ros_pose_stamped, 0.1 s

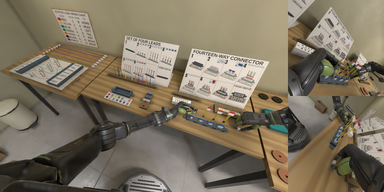R 446 -500 816, 3 6 -100, 29 95 6, 10, tips 15 29 124, 15 65 126, 7 44 74, -10 40 66, -22 39 60. L 493 -240 883, -17 -99 -4, -98 17 -9, 0, tips 15 -43 123, 23 -51 125, 6 -51 124, -10 -43 56, -22 -42 51. Base. Head 6 49. Camera 101 4 1426, 65 7 -75, 10 -99 0
right_pose: {position: {x: 0.4460, y: -0.5002, z: 0.8164}, orientation: {x: 0.148, y: 0.988, z: 0.031, w: 0.008}}
right_gripper: {position: 0.0099}
right_thumb: {thumb_x: 0.0148, thumb_y: 0.0294, thumb_z: 0.1242}
right_index: {index_x: 0.0149, index_y: 0.0648, index_z: 0.1260}
right_middle: {middle_x: 0.0067, middle_y: 0.0437, middle_z: 0.0742}
right_ring: {ring_x: -0.0097, ring_y: 0.0399, ring_z: 0.0659}
right_little: {little_x: -0.0216, little_y: 0.0393, little_z: 0.0595}
left_pose: {position: {x: 0.4925, y: -0.2402, z: 0.8833}, orientation: {x: 0.439, y: -0.571, z: 0.471, w: 0.510}}
left_gripper: {position: 0.0000}
left_thumb: {thumb_x: 0.0152, thumb_y: -0.0429, thumb_z: 0.1233}
left_index: {index_x: 0.0231, index_y: -0.0514, index_z: 0.1254}
left_middle: {middle_x: 0.0057, middle_y: -0.0507, middle_z: 0.1239}
left_ring: {ring_x: -0.0099, ring_y: -0.0428, ring_z: 0.0561}
left_little: {little_x: -0.0219, little_y: -0.0421, little_z: 0.0506}
base: {forward: 0.0000, left: 0.0000, turn_left: 0.000}
head: {pan: 0.104, tilt: 0.850}

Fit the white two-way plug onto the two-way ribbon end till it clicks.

right_pose: {position: {x: 0.4459, y: -0.5002, z: 0.8164}, orientation: {x: 0.150, y: 0.988, z: 0.033, w: 0.008}}
right_gripper: {position: 0.0030}
right_thumb: {thumb_x: 0.0148, thumb_y: 0.0334, thumb_z: 0.1242}
right_index: {index_x: 0.0159, index_y: 0.0578, index_z: 0.1250}
right_middle: {middle_x: 0.0067, middle_y: 0.0432, middle_z: 0.0736}
right_ring: {ring_x: -0.0098, ring_y: 0.0399, ring_z: 0.0659}
right_little: {little_x: -0.0214, little_y: 0.0393, little_z: 0.0596}
left_pose: {position: {x: 0.4924, y: -0.2403, z: 0.8834}, orientation: {x: 0.439, y: -0.571, z: 0.471, w: 0.510}}
left_gripper: {position: 0.0004}
left_thumb: {thumb_x: 0.0162, thumb_y: -0.0498, thumb_z: 0.1208}
left_index: {index_x: 0.0222, index_y: -0.0484, index_z: 0.1239}
left_middle: {middle_x: 0.0062, middle_y: -0.0490, middle_z: 0.1224}
left_ring: {ring_x: -0.0101, ring_y: -0.0422, ring_z: 0.0560}
left_little: {little_x: -0.0216, little_y: -0.0422, little_z: 0.0505}
